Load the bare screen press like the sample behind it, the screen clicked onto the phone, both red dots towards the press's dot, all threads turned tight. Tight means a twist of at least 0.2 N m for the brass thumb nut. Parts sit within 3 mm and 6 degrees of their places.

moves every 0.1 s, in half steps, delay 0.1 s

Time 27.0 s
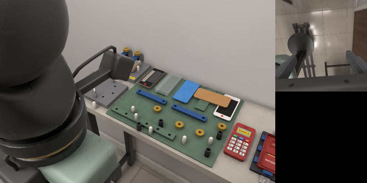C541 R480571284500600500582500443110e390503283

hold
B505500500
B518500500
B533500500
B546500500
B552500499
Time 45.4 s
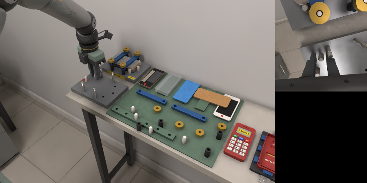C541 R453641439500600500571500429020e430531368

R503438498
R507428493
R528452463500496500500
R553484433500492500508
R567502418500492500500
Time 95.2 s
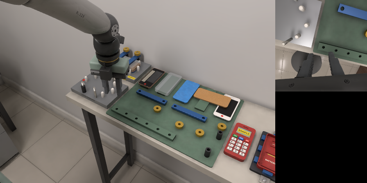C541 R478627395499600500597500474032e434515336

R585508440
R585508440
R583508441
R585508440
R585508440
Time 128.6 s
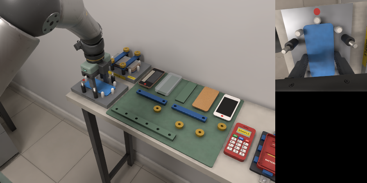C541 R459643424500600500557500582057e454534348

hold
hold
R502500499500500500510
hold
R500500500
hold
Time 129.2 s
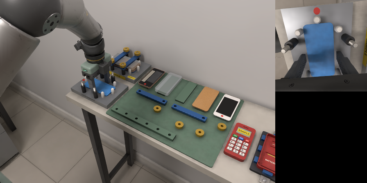C541 R460643423500600500557500582067e454535348

R498492501
R500476500
R503452500500502500500
R504424502500504500500
R519416506500518500500e485476479
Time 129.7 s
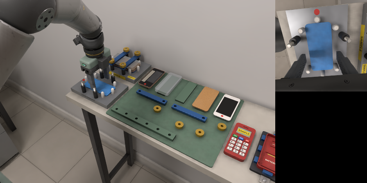C541 R460635423500600500557500582067e452532346

R545430512500540500500
R562454518500554500500
R565472520500558500500
R568486520500560500500
R568496520500560500500
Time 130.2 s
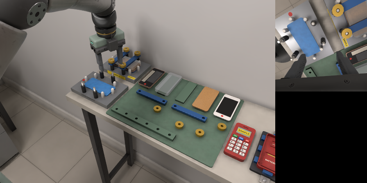C541 R474621428500600500586500551067e450530345

R565502520500560500500
R567508519500560500500
R570512519500560500500
R567518519502560499500
R565526520502560499500
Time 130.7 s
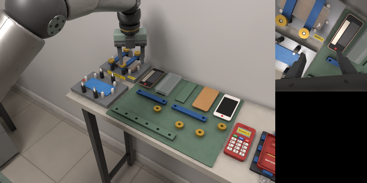C541 R492622433499600500600501495067e454538354

R567534519499560498500e524560534
R562546518499554498500
R555558515500546500500
R538556512502534499500
R519544506502518499500
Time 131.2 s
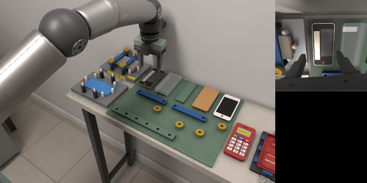C541 R509635438499600499585500447067e460555364

R506524501
R500510500
hold
hold
hold
hold
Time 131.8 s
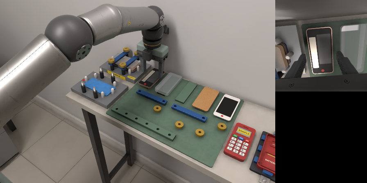C541 R510639438500600500582500443067e461559365

R500512500
R500524500
R500526500
R500520500
R500512500
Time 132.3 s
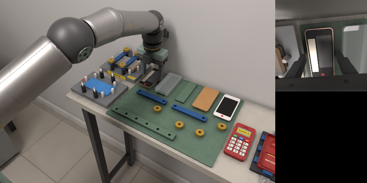C541 R510643438500600500582500443067e462560366

hold
hold
R500500500500500500485
hold
hold
hold
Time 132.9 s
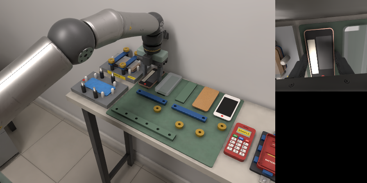C541 R510645438500600500582500443057e462561366

hold
R500500500500500500492
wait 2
R499482498500502500500
R493462497500506500500
R470446492500526500500
R444440486500546500500
R431448482500558500500
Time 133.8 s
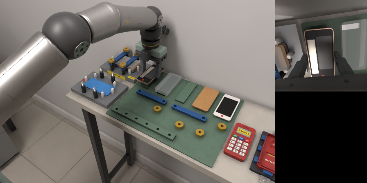C541 R507638437500600500577500436057e459555364

R428462482498562501500
R427476480498564501500
R427480480500564500500
R426484481500564500500
R427488483500564500500e454454486
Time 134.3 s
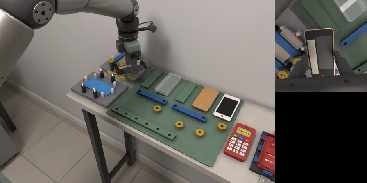C541 R488628432501600500528500404057e446535359

R427492483501562502500
R427496480501562502500
R427500480500564500500
R430508484498562501500
R444526486498550501500
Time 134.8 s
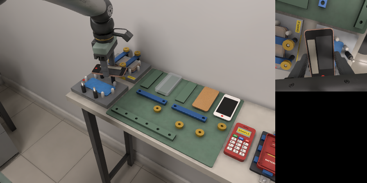C541 R467626427500600500468500405057e432523356

R460542489500536500500
R479540495500518500500
R492530499
R500516500
R500504500500500500500
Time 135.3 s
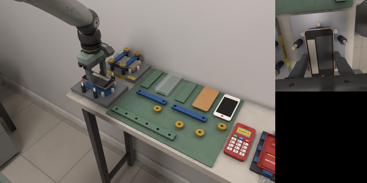C541 R458635425500600500443500418057e428523359

hold
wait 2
R500504500
R500508500
R500516500
R500522500
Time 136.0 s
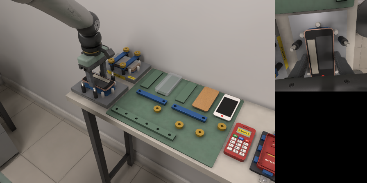C541 R458637425500600500443500418057e428523359

R500522500
R500520500
R500512500
hold
hold
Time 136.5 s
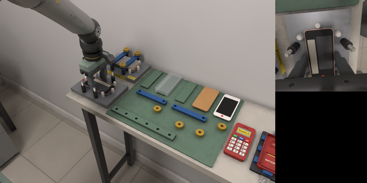C541 R458642425500600500443500418057e429525361

hold
hold
R500500500500500500510
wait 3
R500492500
R500476500
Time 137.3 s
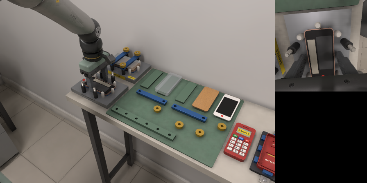C541 R458642425500600500443500418067e429525361

R508452497500498500500
R520428493499492498500
R544430486498484497500
R574454477498472494500e524496471
R600476471497462492500
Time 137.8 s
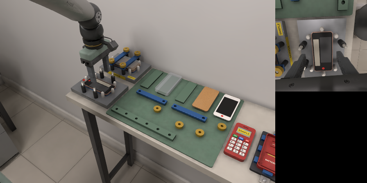C541 R463628423501600499449500414067e427521356

R605486468496460491500
R603492469496460491500
R606496469498460490500
R606498469498458490500
R604500471499458491500
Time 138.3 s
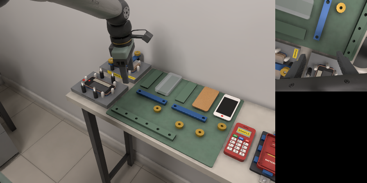C541 R491624415510599498484500401067e438524351

R604502471500460490500
R604504471502460489500
R602506472502458489500e555528471
R604510471503458490500
R602512472503460490500
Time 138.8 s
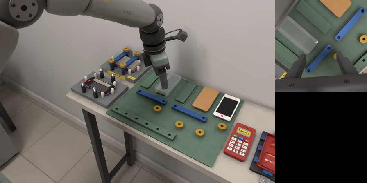C541 R520625407519598504523500403067e451530345

R601512473503460490500
R602514475504460492500
R601518473506460491500
R599522474506460491500
R598526475507460493500
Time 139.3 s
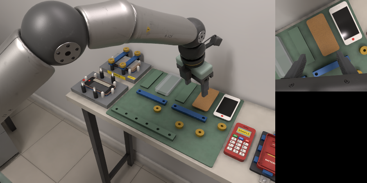C541 R548629399523596516558500419067e467544336

R593534476507462493500
R582542477505468494500
R557540484504476495500
R531536493503486498500
R513522498
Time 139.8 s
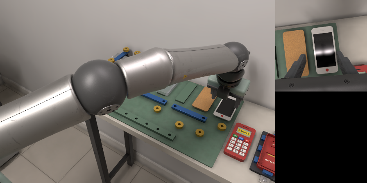C541 R571638393520594528581500441067e481568332

hold
hold
hold
hold
hold
R501510502
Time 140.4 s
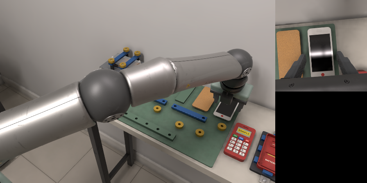C541 R572641393520593529582500443067e482572333

R502520503
R502522503
R501516502
R501510502
hold
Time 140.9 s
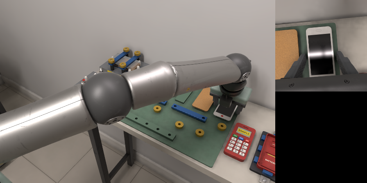C541 R573645393520593529582500443067e483574333

hold
R500500500500500500485
hold
hold
R498500501500500500492
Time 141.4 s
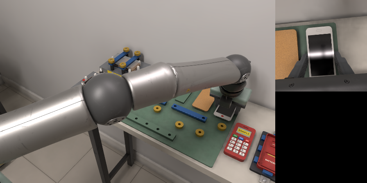C541 R573646393520593529582500443057e483575334

hold
R500500500
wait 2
R500492500
R500484500
R499486498
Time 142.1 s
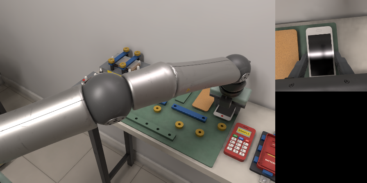C541 R573645394520593529582500443057e483574334

hold
hold
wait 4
R500504500
R500508500
R500512500
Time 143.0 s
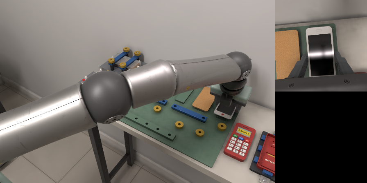C541 R573644393520593529582500443057e483573333

R500510500
R500506500
hold
hold
R500482500
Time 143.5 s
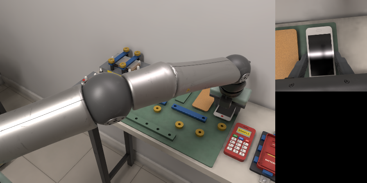C541 R573646393520593529582500443057e483574334

R495464503
R471448521
R444444539e475424493
R424452551e469420498
R416470557e465426505
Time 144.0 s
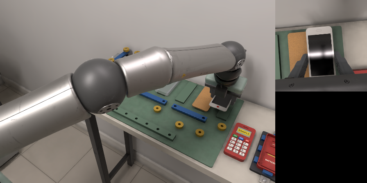C541 R566636398520593529582500443057e480564333

R412482562e463436514
R410488563e463444521
R410494563e464454525
R410498563e462460529
R410502563e461466532
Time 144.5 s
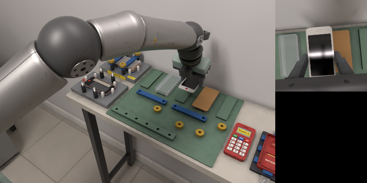C541 R542631414521593529582500443057e469547337

R410506563e464472535
R412514562e464478540
R415522560e466486541
R425536553e473496541
R440546543e483506539
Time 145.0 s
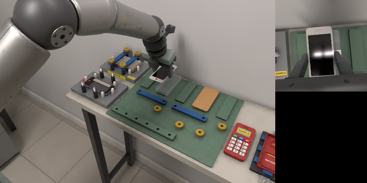C541 R518634432520593529582500443057e459540347

R467544523e494512526
R487536506e502514513
R500518500e505508504
hold
R502500499
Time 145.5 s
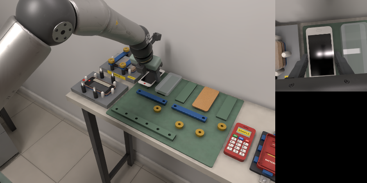C541 R509643437520593529582500443057e458542354

hold
hold
hold
R500504500
R500508500
R500510500
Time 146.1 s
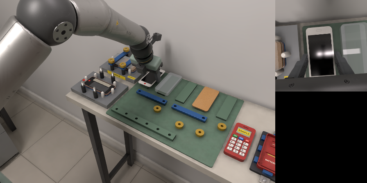C541 R509644437520593529582500443057e458542354

R500510500
hold
hold
hold
R500502500500500500510
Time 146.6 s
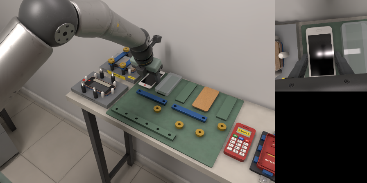C541 R509646437520593529582500443057e458543354

hold
hold
hold
R498492501
R498478501
R501466502493500505500
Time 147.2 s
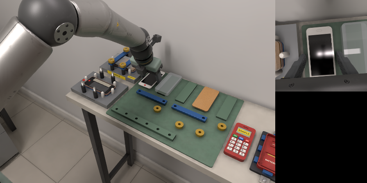C541 R509644437520593529582500443067e458543354

R504460502480500514500
R504470502471500521500
R501490504466500524500
R501506504469500522500
R501514502478500513500
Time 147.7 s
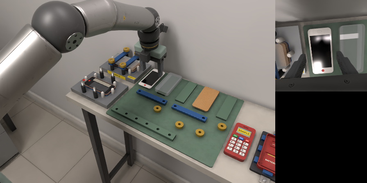C541 R510638438505600508582500443067e459550360

R499512498489500505500
R499506498497500502500
hold
hold
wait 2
R500512500
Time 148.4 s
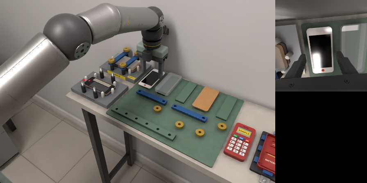C541 R510640438500600500582500443067e460558366

R500524500
R502526499
R502520499
R500512500
hold
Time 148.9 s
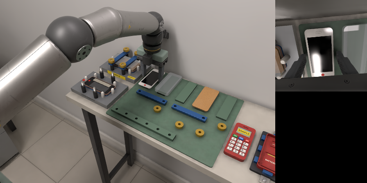C541 R510644438500600500582500443067e461560366

hold
R500500500500500500485
hold
hold
hold
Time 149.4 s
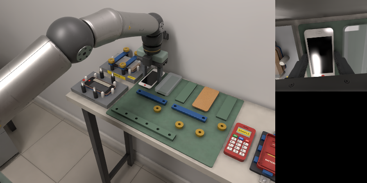C541 R510645438500600500582500443057e461560366

hold
R500500500500500500492
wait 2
R499482498
R492462499500506500500
R470446492500526500500
R446440486500546500500
R431448482500558500500
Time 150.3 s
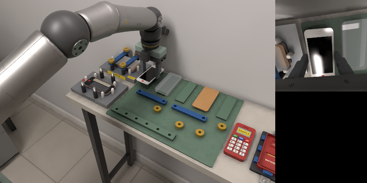C541 R507638437500600500577500436057e459554365

R426464481498564501500e456430480
R426476481498564501500e457440481
R426480481500564500500e452444485
R427484483501564502500e448448488
R428488482501562502500e449454490
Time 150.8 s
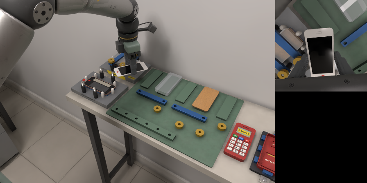C541 R487628432501600500528500404057e446535359

R427494480500564500500
R426496481500564500500
R427500483498564501500
R431508482498560501500
R444526486500550500500
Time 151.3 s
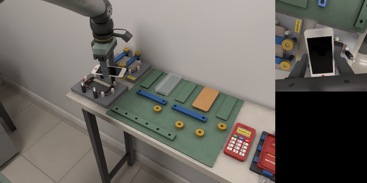C541 R467627427500600500468500405057e431524357

R459542490500536500500
R479542495500518500500
R493532497
R500516500
R501504502
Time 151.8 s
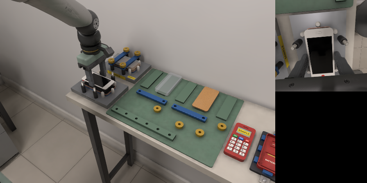C541 R458636424500600500443500418057e426523359

hold
hold
hold
R500504500
R500510500
R500518500500502500500
